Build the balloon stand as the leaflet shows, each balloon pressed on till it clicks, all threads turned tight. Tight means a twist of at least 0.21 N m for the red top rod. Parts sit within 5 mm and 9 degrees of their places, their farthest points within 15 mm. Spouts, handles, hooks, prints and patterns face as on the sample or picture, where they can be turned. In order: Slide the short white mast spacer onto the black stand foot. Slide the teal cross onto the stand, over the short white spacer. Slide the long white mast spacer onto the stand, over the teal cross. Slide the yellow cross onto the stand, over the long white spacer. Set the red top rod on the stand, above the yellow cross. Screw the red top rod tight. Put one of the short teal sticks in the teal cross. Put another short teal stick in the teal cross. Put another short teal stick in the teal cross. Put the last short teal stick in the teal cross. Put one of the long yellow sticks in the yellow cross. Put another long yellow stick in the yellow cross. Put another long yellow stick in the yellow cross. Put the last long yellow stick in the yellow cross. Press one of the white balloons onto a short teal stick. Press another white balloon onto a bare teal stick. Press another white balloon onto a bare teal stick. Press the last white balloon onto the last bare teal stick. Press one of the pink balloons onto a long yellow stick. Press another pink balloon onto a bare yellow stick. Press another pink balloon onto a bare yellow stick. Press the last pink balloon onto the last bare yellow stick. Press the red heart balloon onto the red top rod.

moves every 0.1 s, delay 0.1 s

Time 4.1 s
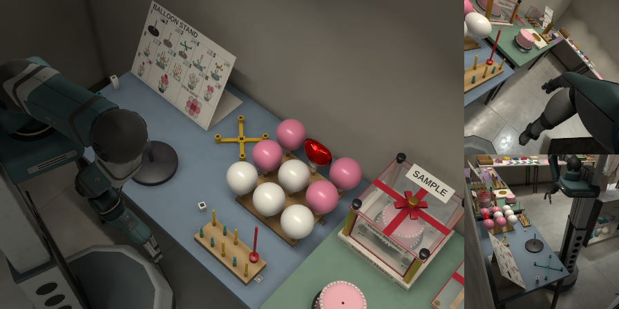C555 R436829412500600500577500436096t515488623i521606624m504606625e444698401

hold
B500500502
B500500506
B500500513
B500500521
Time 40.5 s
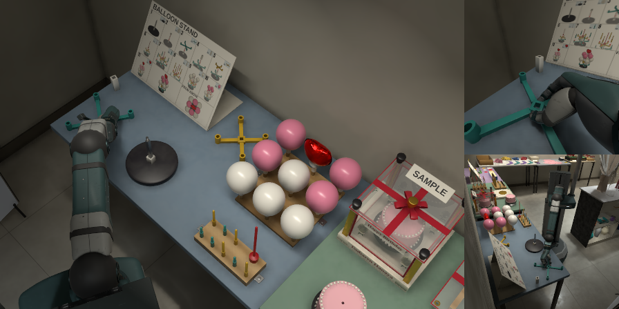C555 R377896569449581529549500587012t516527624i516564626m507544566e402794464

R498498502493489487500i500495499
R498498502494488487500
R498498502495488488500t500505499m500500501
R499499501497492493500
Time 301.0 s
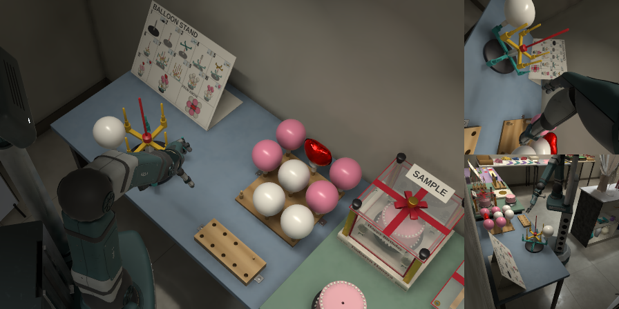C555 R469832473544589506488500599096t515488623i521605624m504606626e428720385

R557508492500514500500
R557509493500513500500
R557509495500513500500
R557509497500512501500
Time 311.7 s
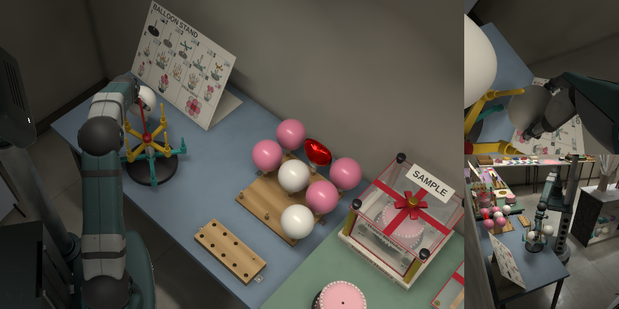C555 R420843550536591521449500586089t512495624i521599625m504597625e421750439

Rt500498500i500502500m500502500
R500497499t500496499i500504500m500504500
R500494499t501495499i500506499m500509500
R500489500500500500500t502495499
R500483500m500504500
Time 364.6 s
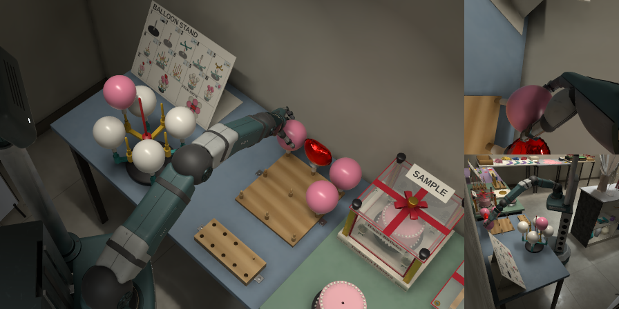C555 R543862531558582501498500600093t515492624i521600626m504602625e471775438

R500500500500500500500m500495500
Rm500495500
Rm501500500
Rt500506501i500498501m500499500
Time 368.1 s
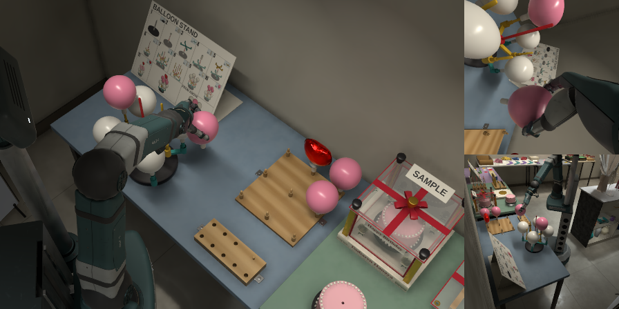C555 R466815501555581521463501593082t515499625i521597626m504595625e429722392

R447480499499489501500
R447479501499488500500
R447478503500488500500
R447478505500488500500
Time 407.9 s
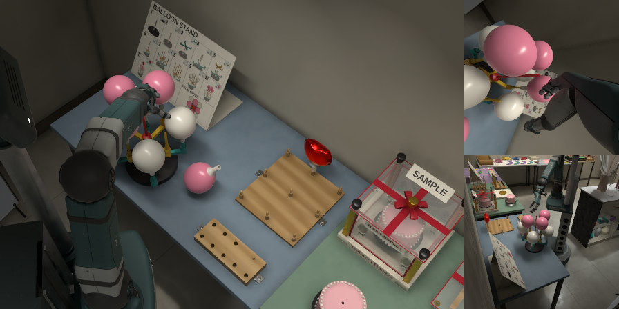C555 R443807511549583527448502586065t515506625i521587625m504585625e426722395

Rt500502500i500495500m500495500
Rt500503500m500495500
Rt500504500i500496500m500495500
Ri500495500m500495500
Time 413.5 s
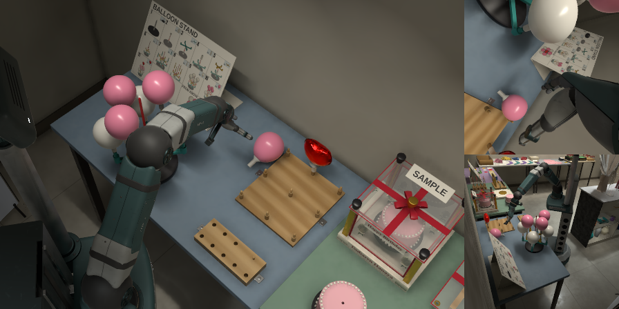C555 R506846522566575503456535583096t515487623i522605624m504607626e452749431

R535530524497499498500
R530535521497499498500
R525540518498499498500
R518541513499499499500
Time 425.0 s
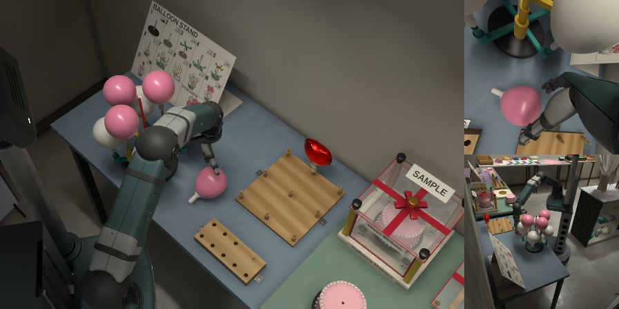C555 R480872504518581445478558578096t515488623i522606624m504606625e452765443

R503501502490514504500
R503501502491513503500
R502505501494508502500
R501509501497503501500
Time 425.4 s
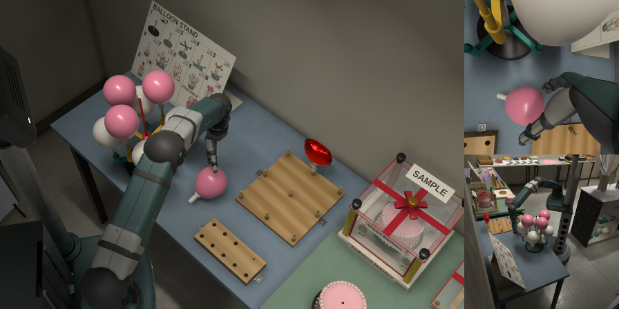C555 R480872504502573431489568572096t515488623i522606624m504606625e455775447

R500507500
hold
hold
hold
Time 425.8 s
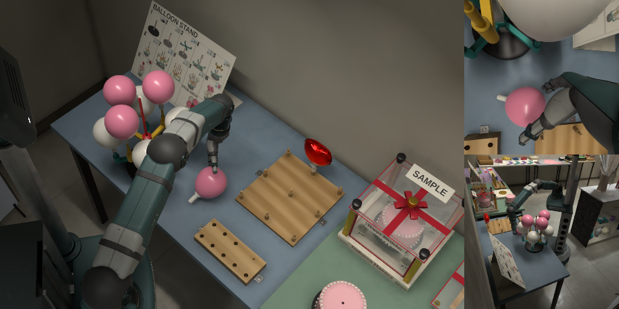C555 R480875504501572430490570571096t515488623i522606624m504606625e455777448

R500503498
R500507496
R500511495
R500514494
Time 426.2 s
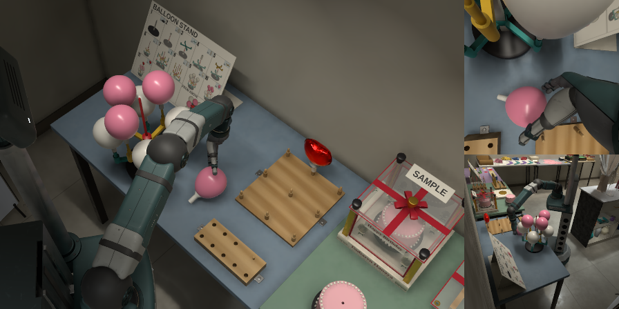C555 R480877503501572430490569571096t515488623i522606624m504606625e456778448

R500515493500501500500
R500514494
R500512495
R500509496
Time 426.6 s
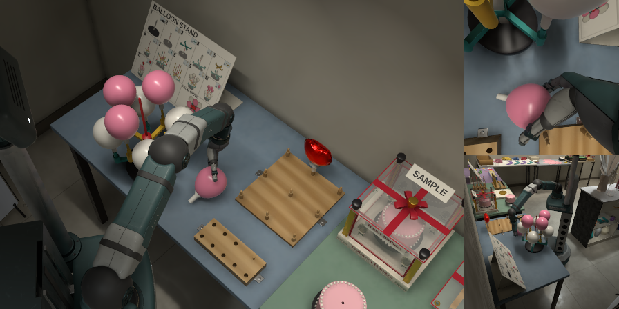C555 R480883501500572430490570571096t515488623i522606624m504606625e456779448

R500504498
R500501499
hold
hold
Rt500505501i499492501m500494500
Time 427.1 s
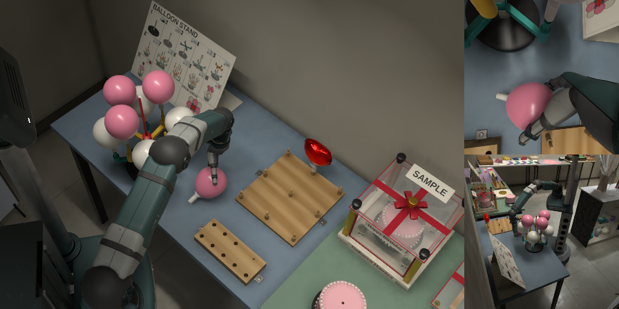C555 R480885500500572430490569571096t515488623i522606624m504606625e456779448

hold
Rt500507501i500493500m500494500
Rt500502500i500500501m500494500
Rt500502501i500500501m500494500
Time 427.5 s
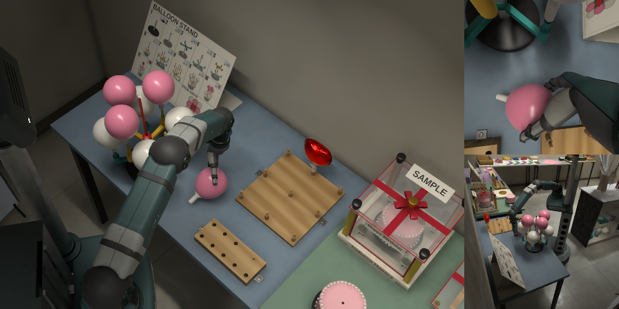C555 R480885500500572430490569571093t515492624i521600625m504600625e456779448

Rm500499501
Rt500509502i500495501
Rt500514502i500493501m500498500
Rt500516502i500490501m500495500
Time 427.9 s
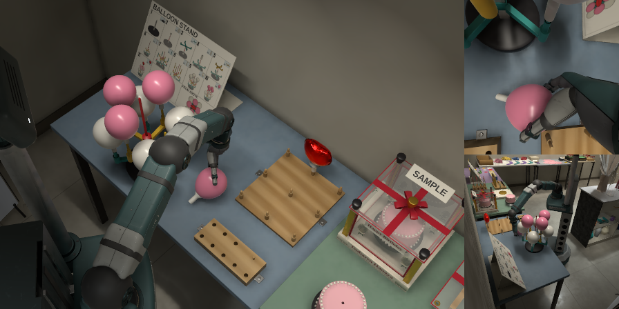C555 R480885500500572430490569571091t515493624i521600626m504599626e456779448

hold
hold
hold
R500493500
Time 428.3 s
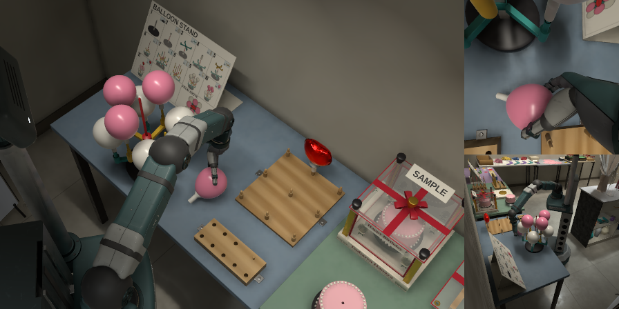C555 R480885500500572430490569571087t515496625i521599625m504597626e456779448

R500485500
R499473500501500500500
R499463499
R497453500502498499500
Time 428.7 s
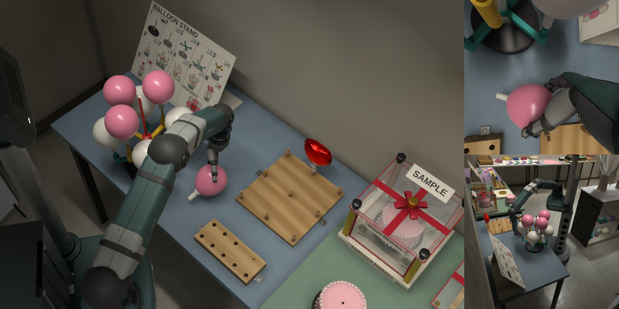C555 R480876500500572431491569572085t515497625i521598625m504596626e455772445

R495447501503497499500t501511501i499491502m500496500
R492443501505496498500
R490444501507494497500
R487445502509492496500
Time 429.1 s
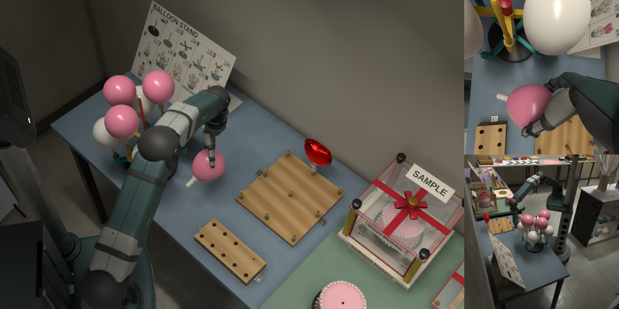C555 R478854501506577436488564576084t515498625i521597626m504596626e450755437

R485447502511490496500
R483452502512489495500
R482457502513489495500
R482463503513489494500
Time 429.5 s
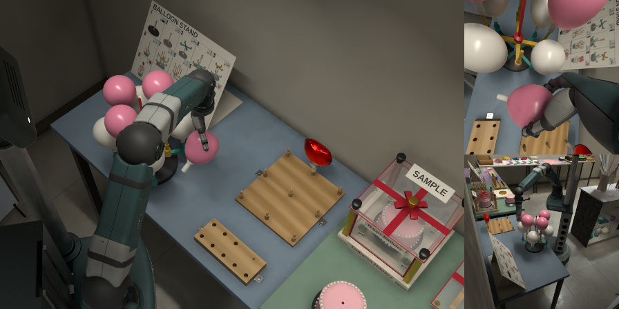C555 R472832502520585452480552583083t515498625i521597626m504595626e441739425

R482468503513489494500
R481472503513489494500
R481475502513489494500
R481477502513489494500
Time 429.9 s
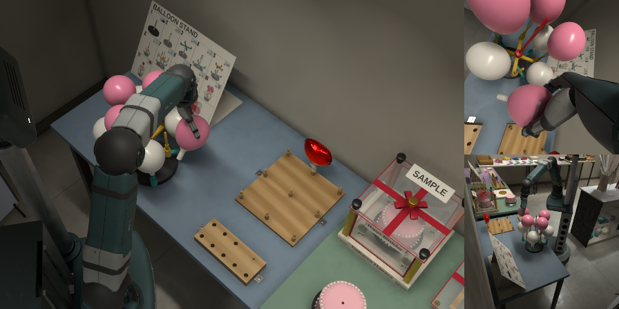C555 R464819504534590474470537588082t515498625i521597626m504595626e434729412

R482479502513489494500
R481481503514489493500
R481483503514490493500i500492501m500497500
R481485502514490493500
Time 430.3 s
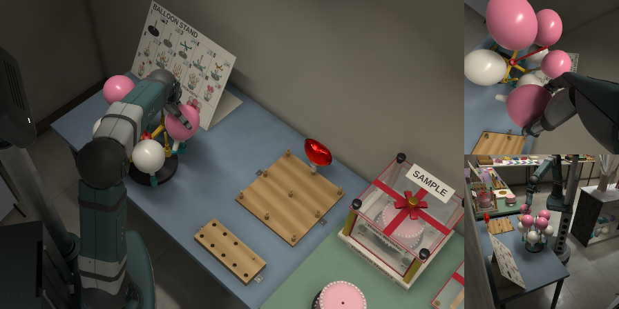C555 R457810506546589499459522588081t515499625i520596626m504595626e429724401

R482486502514490493500
R481487502514490493500t500510501
R481489503514490493500
R482491503514490492500
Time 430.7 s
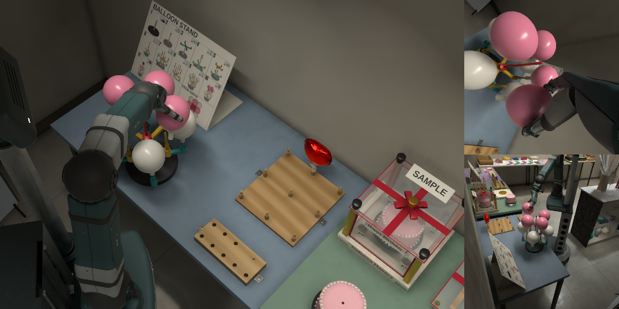C555 R450804508554581524447509585081t515499625i521595626m504594626e426721392

R483494503513491493500
R486504501510493495500
R490513501507496496500
R495517501504498498500
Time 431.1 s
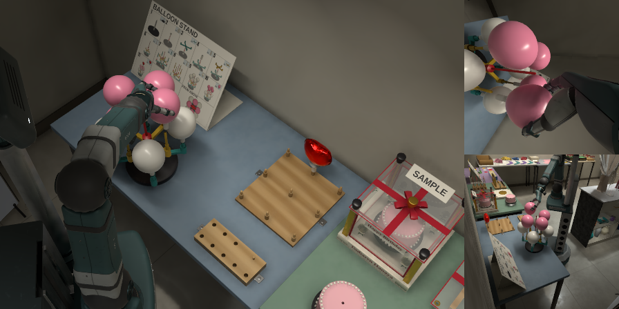C555 R443803510557569544439501579081t515499625i521596626m504594626e425721390

R498516501
R499509500
R499503499500500500500
hold
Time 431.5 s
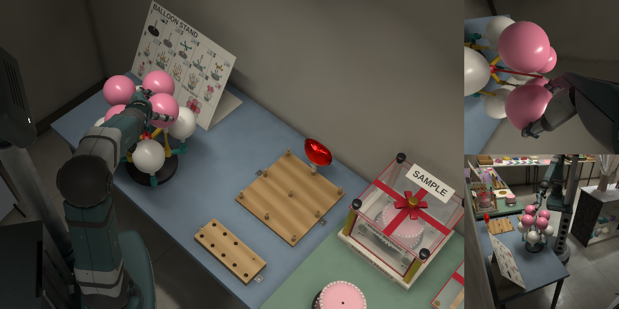C555 R443808510557568546438500578084t515497625i521597626m504595626e425721392

hold
hold
R500500501
R499501501
R499503501
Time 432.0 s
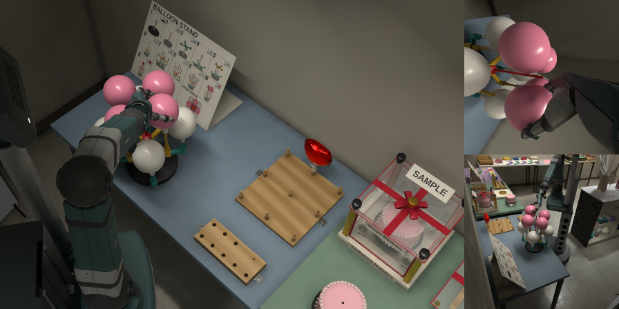C555 R442809511557568546438499578087t515494624i521598626m504596625e425721392

R499505500
R500506500
R500505500
R500505500
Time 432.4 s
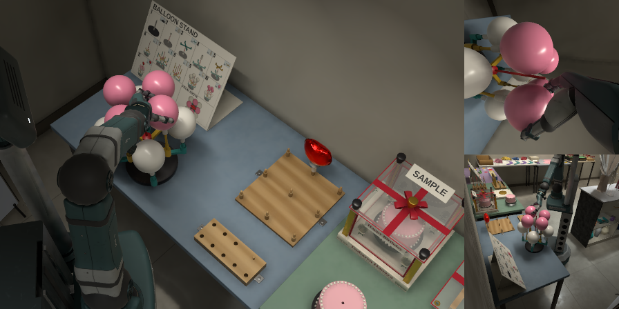C555 R442811511557568546438500578089t515494624i521598626m504596625e425722394

R500506500
R500505500
hold
hold
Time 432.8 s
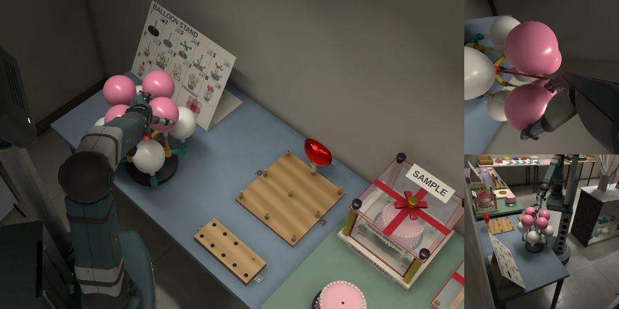C555 R442813511557568546438500578088t515494624i521598626m504596625e425722395

hold
R500503499t501519502i501488501m500495500
R500506499t502531501i500480501m500491500
R500507500t502540499i500475500m500487499
R499507500i499474501
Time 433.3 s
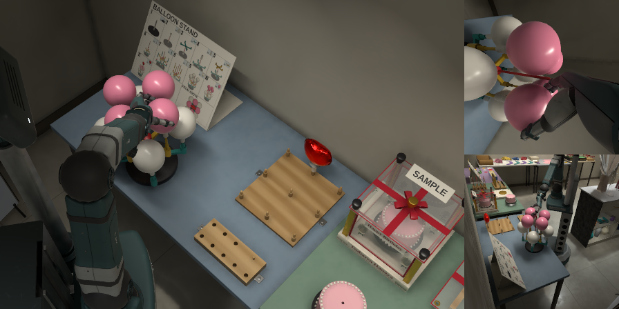C555 R442814511557568546438499578088t515494624i521598625m504596625e426722396

R499508499
R500510499t505539499i500474501
R500512500499500500500
R500514500
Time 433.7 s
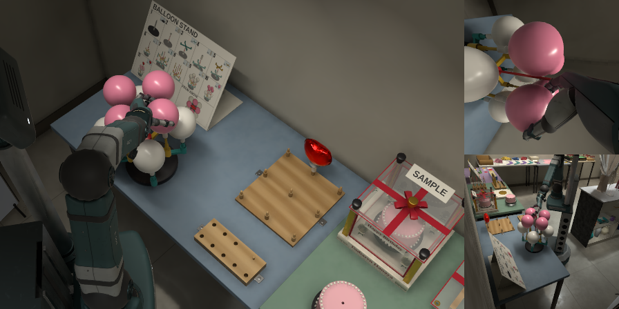C555 R442815511557567547438498578087t511495624i520598625m503597625e426723397

R501516500t506540499i501474501
R501518500
hold
hold
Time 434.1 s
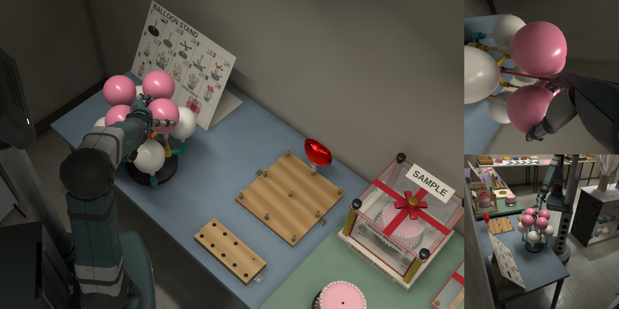C555 R442817511557566548438497578087t504496623i519599625m502598625e426723398

R501514499
hold
Rt509529502i501480502m502489501
R502510499t503510501i501493501m501496500
R502505499t500499500i500501500m500501500
R501500500t501497500i501503500m500503500
